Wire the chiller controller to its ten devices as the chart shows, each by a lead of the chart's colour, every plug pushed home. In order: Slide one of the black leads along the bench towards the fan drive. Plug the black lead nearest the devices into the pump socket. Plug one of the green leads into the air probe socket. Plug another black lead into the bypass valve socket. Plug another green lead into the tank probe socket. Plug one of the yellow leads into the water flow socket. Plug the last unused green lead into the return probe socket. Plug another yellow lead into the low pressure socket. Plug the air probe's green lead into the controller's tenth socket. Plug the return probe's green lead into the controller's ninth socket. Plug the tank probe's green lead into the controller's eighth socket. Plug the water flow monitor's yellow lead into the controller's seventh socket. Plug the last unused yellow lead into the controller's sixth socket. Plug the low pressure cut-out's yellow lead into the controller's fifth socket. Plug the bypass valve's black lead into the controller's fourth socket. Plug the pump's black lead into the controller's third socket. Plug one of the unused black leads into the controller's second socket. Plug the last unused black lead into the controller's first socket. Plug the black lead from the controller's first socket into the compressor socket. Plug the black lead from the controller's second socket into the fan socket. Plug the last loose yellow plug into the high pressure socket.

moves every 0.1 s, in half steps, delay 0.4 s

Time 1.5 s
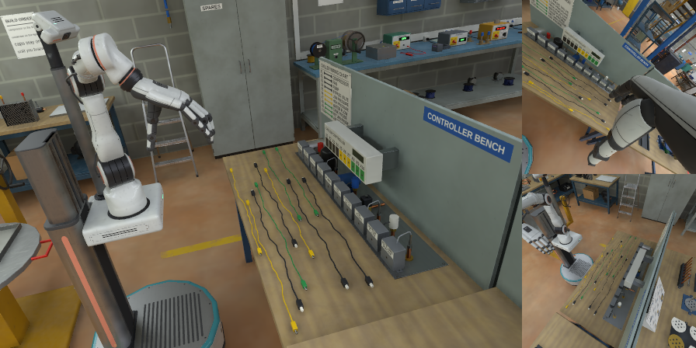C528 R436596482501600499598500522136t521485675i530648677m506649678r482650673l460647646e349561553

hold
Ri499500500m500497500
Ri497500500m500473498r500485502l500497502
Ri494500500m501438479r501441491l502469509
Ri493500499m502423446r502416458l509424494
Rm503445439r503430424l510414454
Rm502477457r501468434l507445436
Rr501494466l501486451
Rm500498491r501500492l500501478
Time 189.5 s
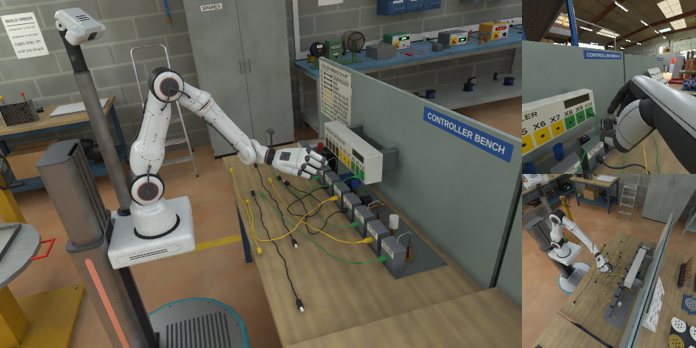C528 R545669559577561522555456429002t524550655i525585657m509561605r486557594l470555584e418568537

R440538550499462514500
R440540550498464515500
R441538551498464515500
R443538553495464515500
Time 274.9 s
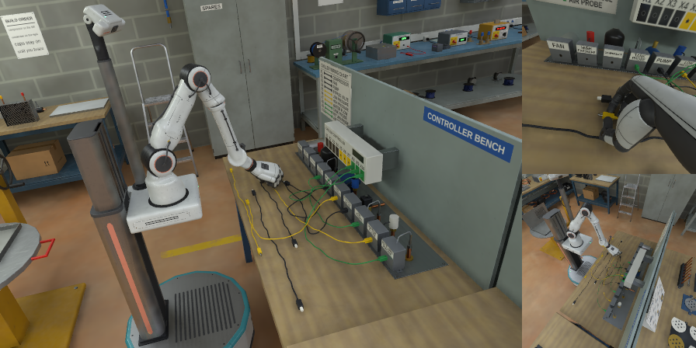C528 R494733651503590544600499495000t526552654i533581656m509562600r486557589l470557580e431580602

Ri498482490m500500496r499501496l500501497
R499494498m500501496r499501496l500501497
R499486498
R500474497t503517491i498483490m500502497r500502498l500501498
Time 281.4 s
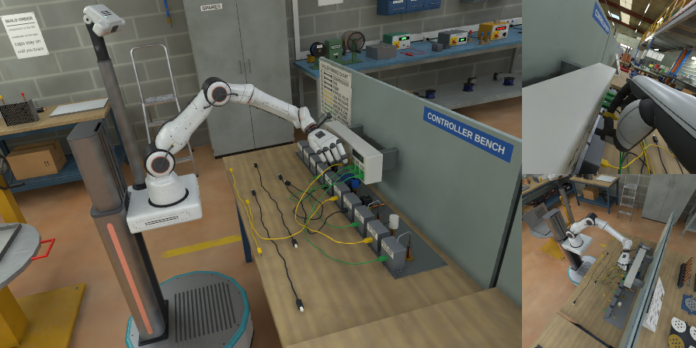C528 R573685584541587474519464409000t524552654i526582657m509564589r486561579l469559572e450594597

Rt503509495i502491496r500501499l500501499
Ri501492496
Rl501500500
R497498500m500499501r500500501l501499501
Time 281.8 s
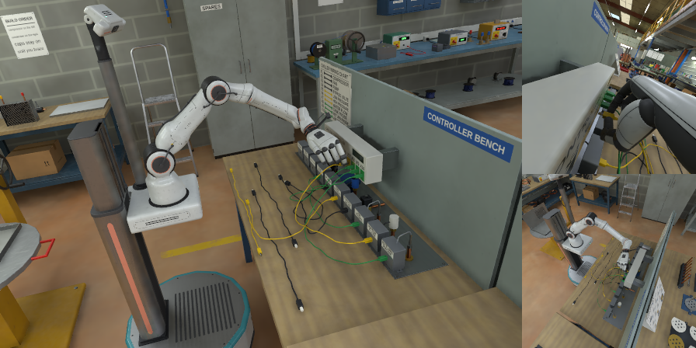C528 R571684584541587474519464409000t525552654i526582657m509564588r486561579l468559572e449593597

hold
hold
hold
hold
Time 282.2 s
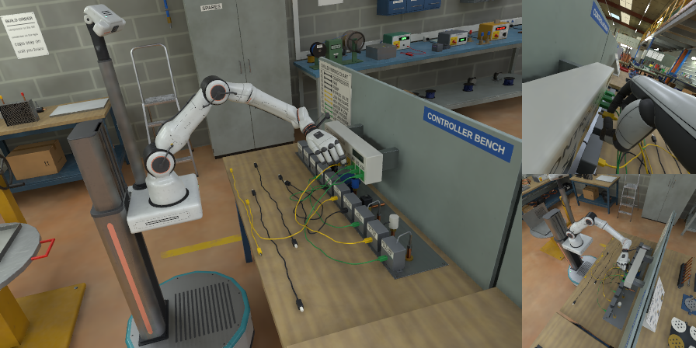C528 R571685584541587474519464409000t526552654i526582656m509565588r486562578l468560571e449593597

hold
Rt501509496
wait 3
R500496503500500497500
R502496506
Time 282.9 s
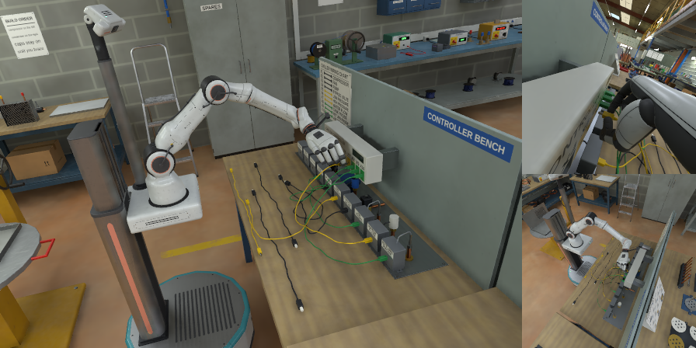C528 R571685584541587474519464409000t525552654i526582656m509564589r486562579l468559572e449593597

R503498503
R503498500
R503498500
R503498500
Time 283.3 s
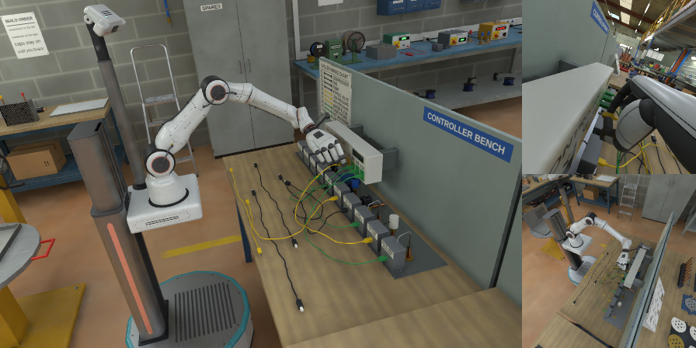C528 R571684584542587474518464409000t525552654i526582656m509564589r486562579l468559572e449593597

R503498500
R502496499
hold
hold
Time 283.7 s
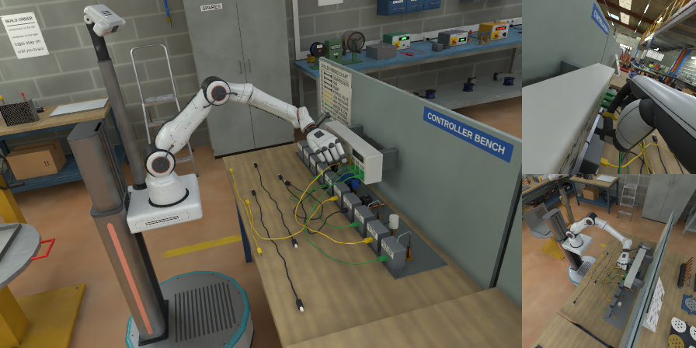C528 R572684585542587474518464409000t525552654i526582656m509564589r486562579l468559572e449594597

hold
R503498500500504500500
R506498500500508500500
R508500503500510500500i502491496
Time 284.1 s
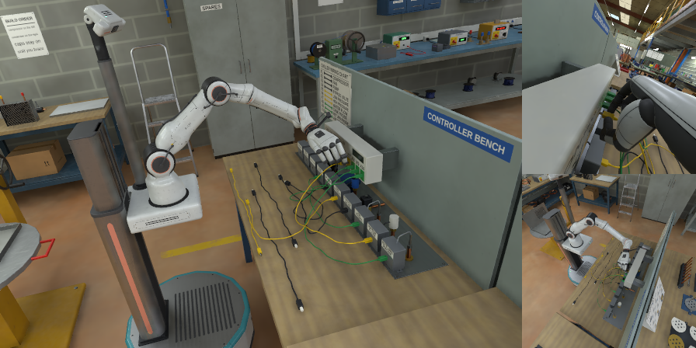C528 R573684585542587474518464409000t525552654i526582656m509564589r486562579l468559572e449594597

R511500504500512500500t502512494i502489494
R514500504500510500500t503514493i503487493
R515500502t504516492i503485492
R515498502t505517491i504483491
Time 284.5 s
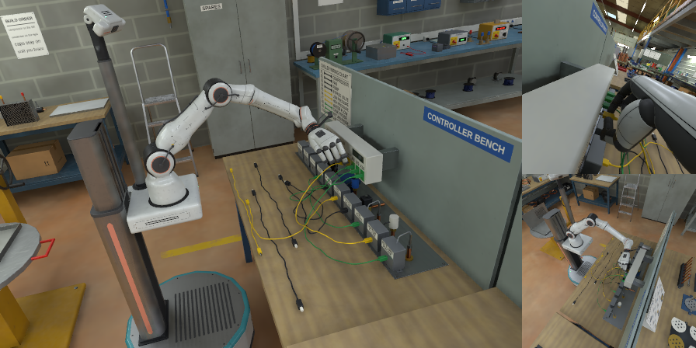C528 R573684585540587472514464408000t524552654i526582656m509564589r486562579l468559572e451597599

R517498504t505519491i503481490
hold
R508498503502500499500t505517492i502480489
hold
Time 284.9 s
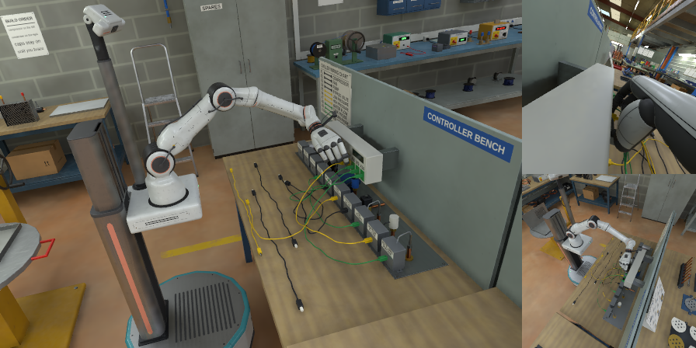C528 R575685585539587470509464407000t523553653i527582657m509564589r486562579l468559572e454601600

hold
R504498505
R505500506
R504500507
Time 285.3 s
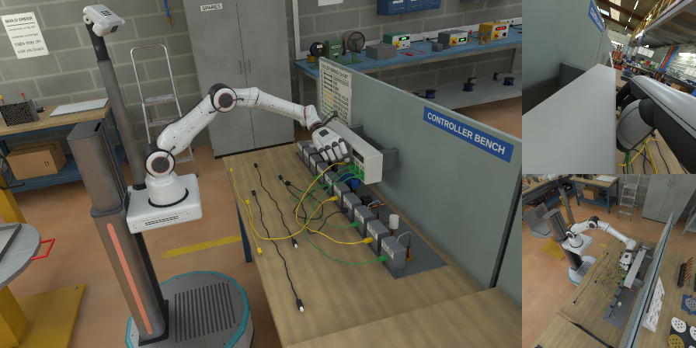C528 R576684586539587470509464407000t521554653i525582657m509564589r486562579l468559572e455602600

R502500509
R505502509
R508502509
R509500508
hold
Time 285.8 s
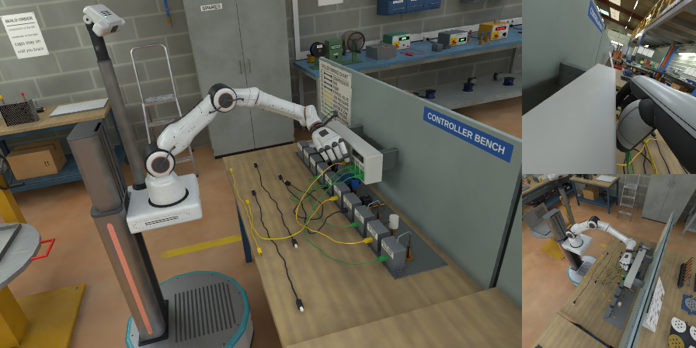C528 R576684586539587470509464407000t521554653i525583657m509564589r486562579l468559572e454602600

hold
R504500507
R501500507
R495500507
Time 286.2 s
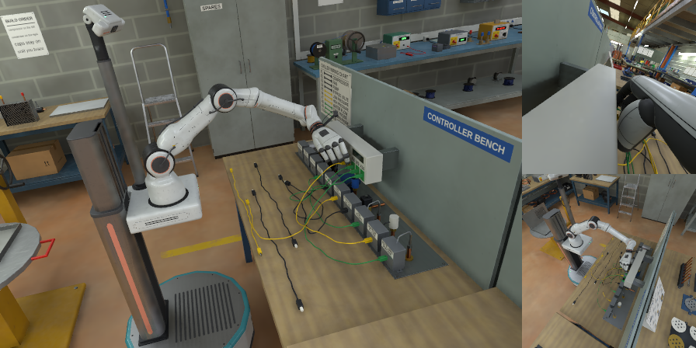C528 R576685586539587470509464407000t521554653i525583657m509564589r486562579l468559572e455602600

R494500508
R495500510
R495500512
hold
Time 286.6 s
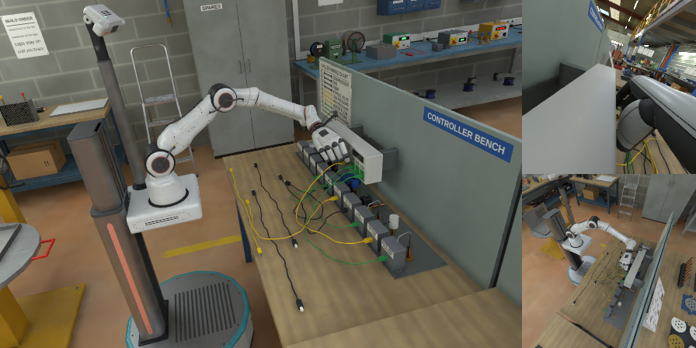C528 R576685586540587470509464407000t522554653i526583657m509564589r486562579l468559572e454601600

hold
R498498504
R500498497t503513493i503484491
Rt501505498i501494498
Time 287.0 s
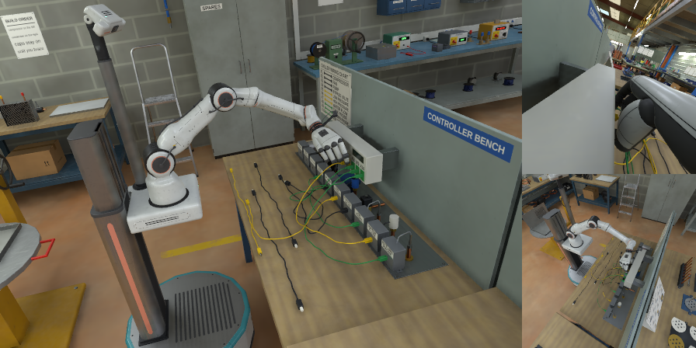C528 R576685586539587470509464407000t523554653i526583657m509564589r486562579l468559572e454601600

Rt501500500i500501500
R498498501t501499500i500502500
Rt501498500i500502500
Rt500497500i500501500
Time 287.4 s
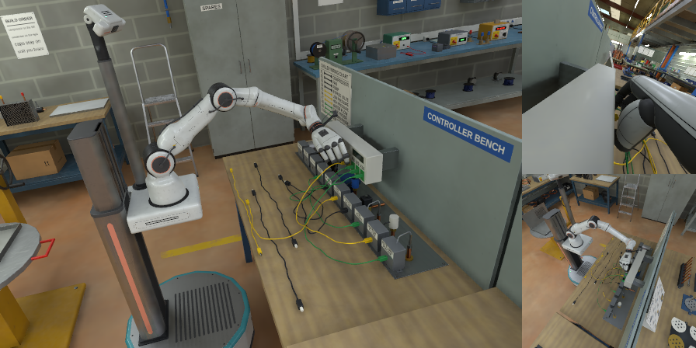C528 R576684586539587470509464407000t522554653i526583657m509564589r486562579l468559572e454601600

Rt500497500i500502500
Ri500502499
hold
Rt501499500i500499499m500499506r500497504l501498505
